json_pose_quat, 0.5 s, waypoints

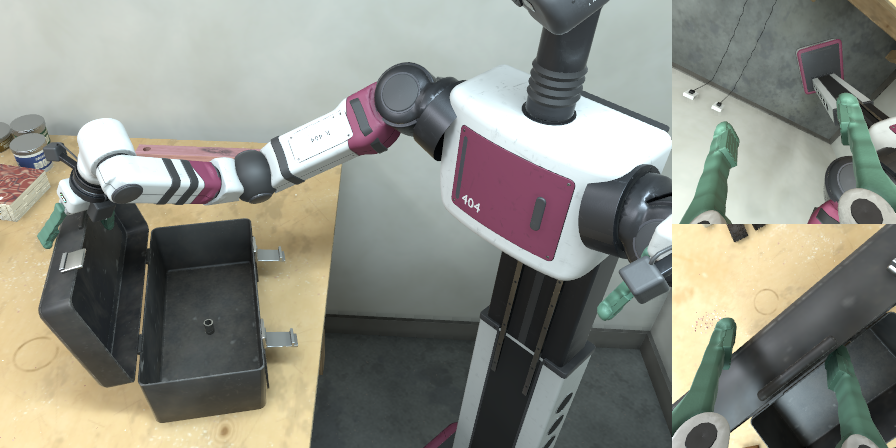R 540 -514 303, 26 -43 -87, -97 -10 -24, 92. L 272 286 539, 0 0 -100, 0 -100 0, 100. Camera 734 365 985, -50 -58 -65, -76 65 0
{"right": {"position": [0.540, -0.514, 0.303], "rotation": [0.066, 0.698, -0.668, 0.250], "gripper": 0.092}, "left": {"position": [0.272, 0.286, 0.539], "rotation": [0.000, 1.000, 0.000, -0.001], "gripper": 0.100}}

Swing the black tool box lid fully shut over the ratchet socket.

{"right": {"position": [0.476, -0.471, 0.316], "rotation": [0.047, 0.642, -0.648, 0.407], "gripper": 0.091}, "left": {"position": [0.271, 0.287, 0.539], "rotation": [0.000, 1.000, 0.000, 0.000]}}
